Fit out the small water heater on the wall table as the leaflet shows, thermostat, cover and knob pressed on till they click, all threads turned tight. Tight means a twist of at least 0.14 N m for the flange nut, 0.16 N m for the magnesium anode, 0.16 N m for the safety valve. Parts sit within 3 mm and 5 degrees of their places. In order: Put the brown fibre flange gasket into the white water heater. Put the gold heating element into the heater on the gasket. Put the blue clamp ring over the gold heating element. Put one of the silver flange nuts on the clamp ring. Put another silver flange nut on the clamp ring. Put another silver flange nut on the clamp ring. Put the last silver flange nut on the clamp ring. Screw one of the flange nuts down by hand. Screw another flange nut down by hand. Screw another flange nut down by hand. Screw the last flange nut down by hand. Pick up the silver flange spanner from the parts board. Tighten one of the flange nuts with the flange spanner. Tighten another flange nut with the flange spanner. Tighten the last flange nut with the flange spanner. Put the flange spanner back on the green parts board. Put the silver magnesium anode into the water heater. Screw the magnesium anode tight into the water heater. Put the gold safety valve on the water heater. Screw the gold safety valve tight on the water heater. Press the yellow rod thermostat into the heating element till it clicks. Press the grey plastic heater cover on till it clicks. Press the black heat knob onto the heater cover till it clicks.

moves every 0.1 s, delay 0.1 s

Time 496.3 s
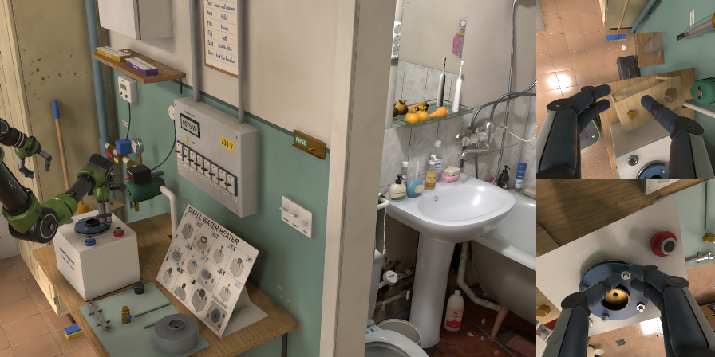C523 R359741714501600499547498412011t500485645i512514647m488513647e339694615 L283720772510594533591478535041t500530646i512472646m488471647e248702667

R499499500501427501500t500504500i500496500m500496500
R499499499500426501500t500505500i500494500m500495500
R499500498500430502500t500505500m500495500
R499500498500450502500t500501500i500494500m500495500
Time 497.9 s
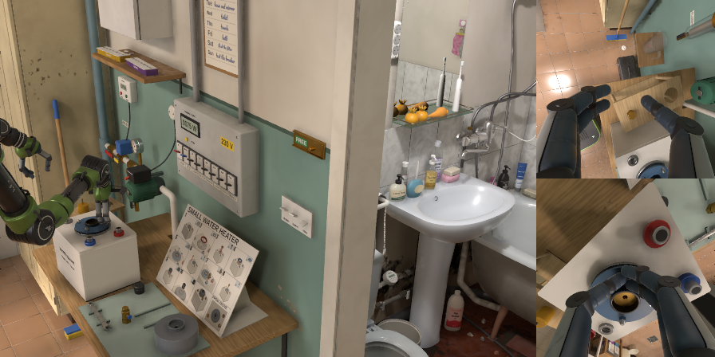C523 R359741714500600499504499400000t500492644i512503644m488507646e338694614 L283720772510594533591478535041t500530646i512472646m488471647e248702667

R499497498501496500500t500493501i500511502m500507501
R499497498500476500500i500507501
R500498498500455500500t500498500i500503500
R500499499500438500500
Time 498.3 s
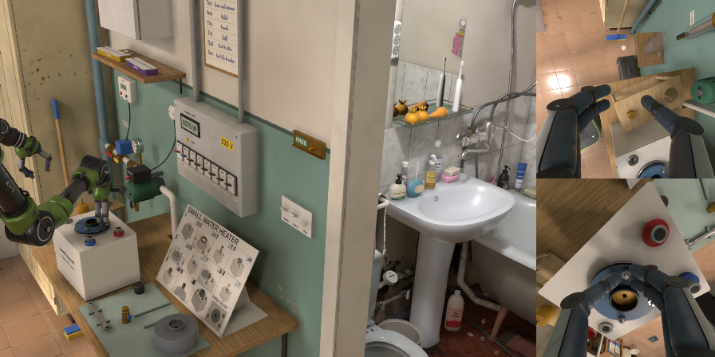C523 R359741714500600499513499401012t500485645i512514647m488514647e337695613 L283720772510594533591478535041t500530646i512472646m488471647e248702667

R500499499501430500500i500499500
R499498500501427501500
R499499499501426501500t500504500i500496500m500496500
R499500499500426501500t500505500i500495500m500495500
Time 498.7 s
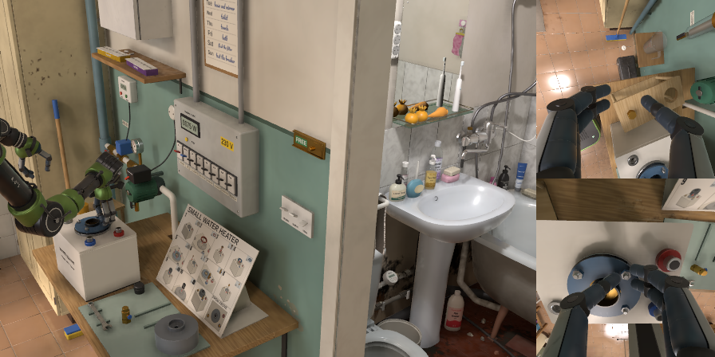C523 R359741714502600499578498437013t500484645i512514647m488514647e342691620 L283720772510594533591478535041t500530646i512472646m488471647e248702667

R499500498500430502500i500495500m500495500
R499500498500451502500t500505500i500495500m500495500
R499500498500478502500t500499500i500495500m500499500
R500501498500514501500t500501500i500497500
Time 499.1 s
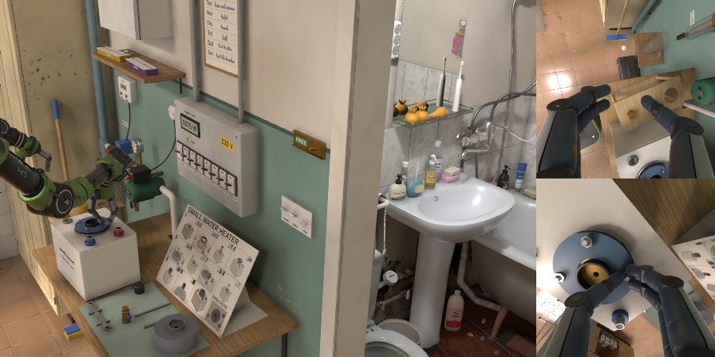C523 R358741714501600500600499501003t500489646i512508647m488510647e347682631 L283720772510594533591478535041t500530646i512472646m488471647e248702667

R501501499500543500500t500505497i500497498m500494497
R501501499500563500500
R500500499500572500500t500506498i500499499m500494498
R500500499501575500500
